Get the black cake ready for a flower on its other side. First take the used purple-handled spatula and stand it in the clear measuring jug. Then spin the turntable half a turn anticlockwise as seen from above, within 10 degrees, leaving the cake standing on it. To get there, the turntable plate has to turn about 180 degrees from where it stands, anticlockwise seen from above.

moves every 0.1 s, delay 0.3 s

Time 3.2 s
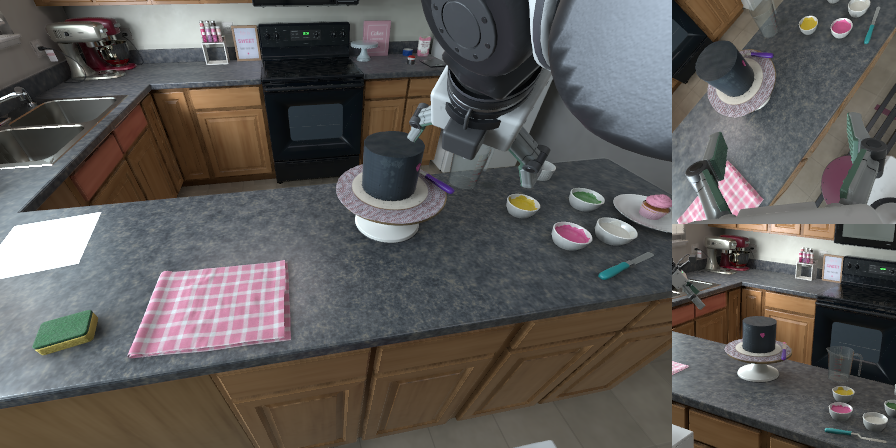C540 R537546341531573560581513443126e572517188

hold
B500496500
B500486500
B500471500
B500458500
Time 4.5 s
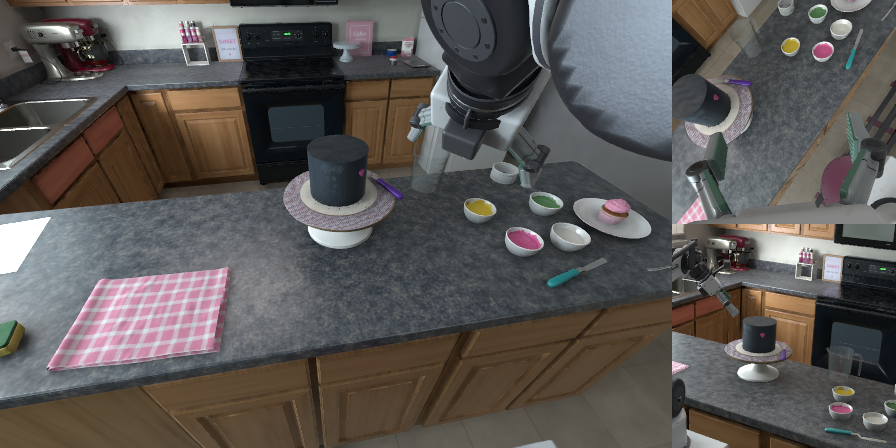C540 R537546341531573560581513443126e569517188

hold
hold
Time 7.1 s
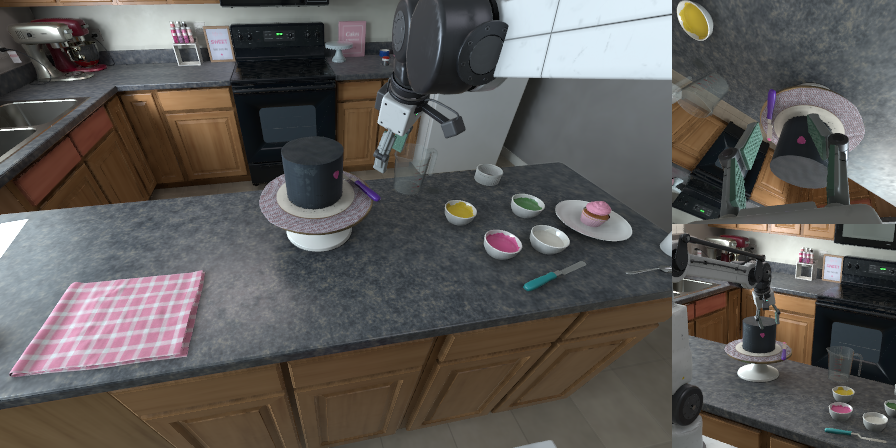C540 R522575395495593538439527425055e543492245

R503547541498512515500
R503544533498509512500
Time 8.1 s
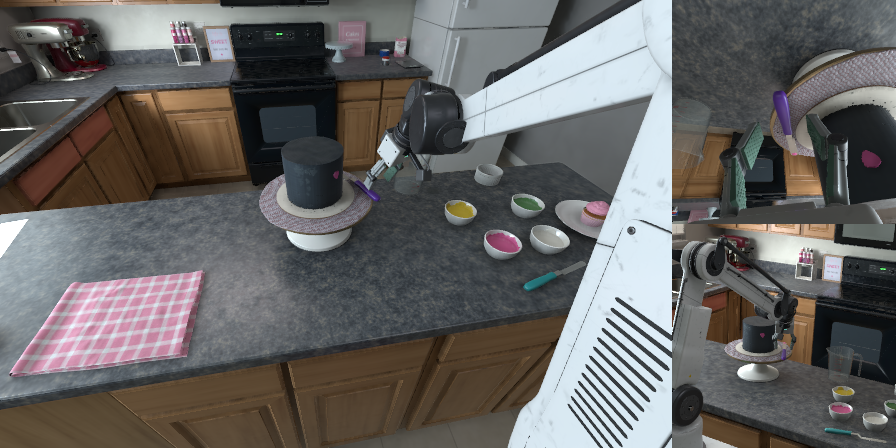C540 R523606420475590536418500442055e541496284

R497508506
R493516511500499500500
R492523514
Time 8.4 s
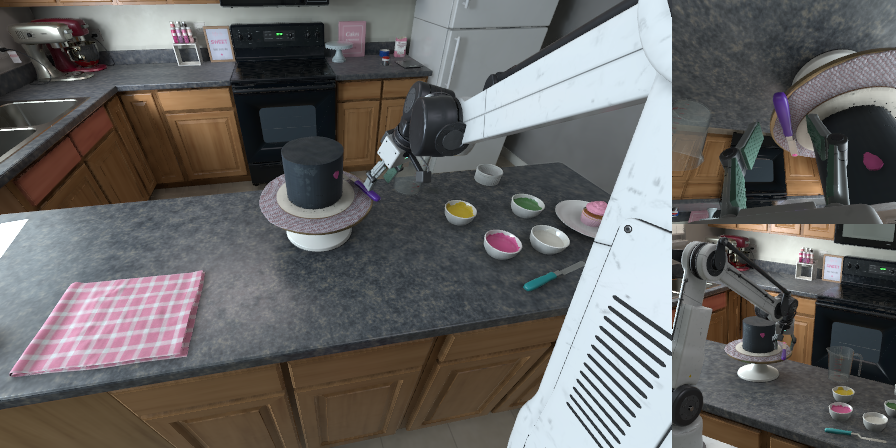C540 R523606420475590536418500443055e541496285

R492525513
R494522509
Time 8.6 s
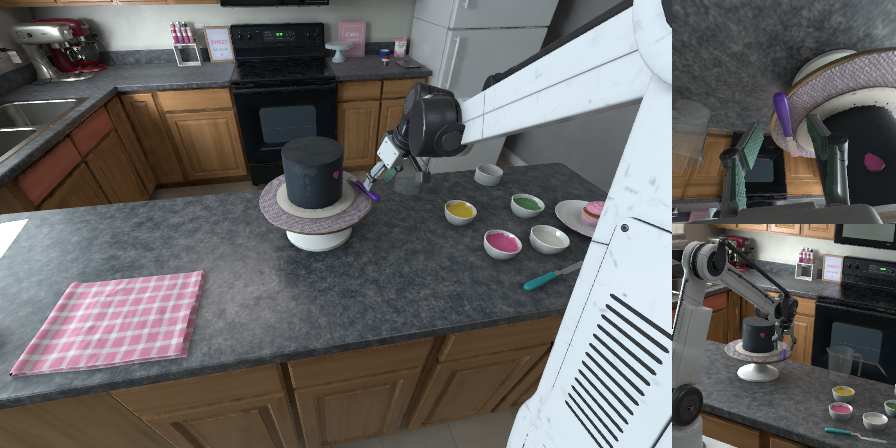C540 R522607421475590536418500443055e541496286

R496518505
R498512502
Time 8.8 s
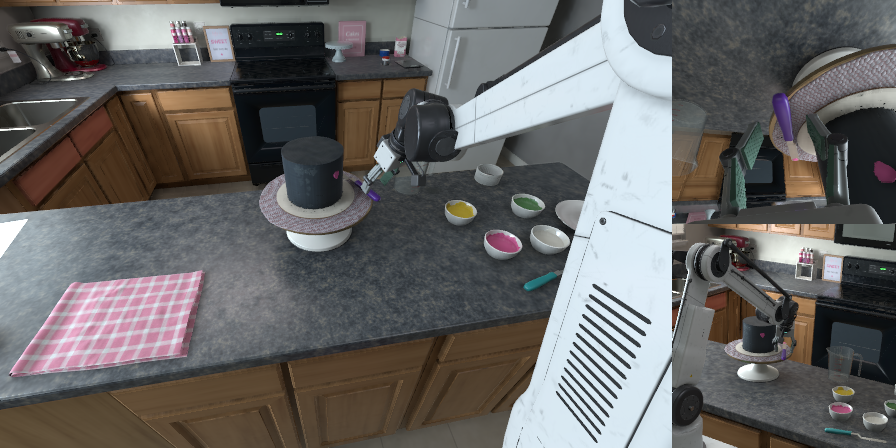C540 R521611423474590536419500442055e541498290

hold
hold
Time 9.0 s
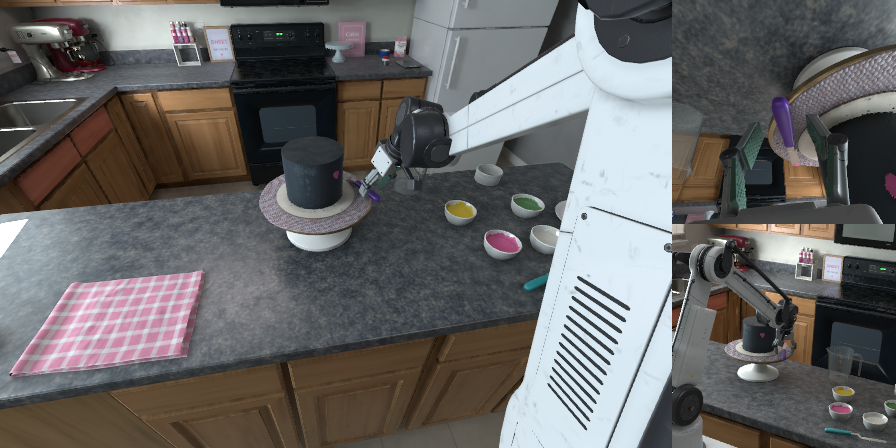C540 R520615425474590536419500442055e540499293

R500501501500500500460
R500500500500500500460
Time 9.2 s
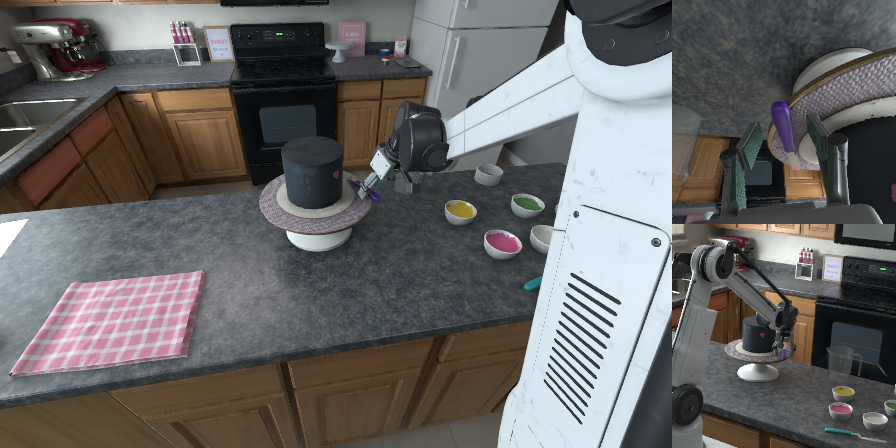C540 R520617425474590536419500442055e540500295

R500500500500500500460
R500500500500500500460
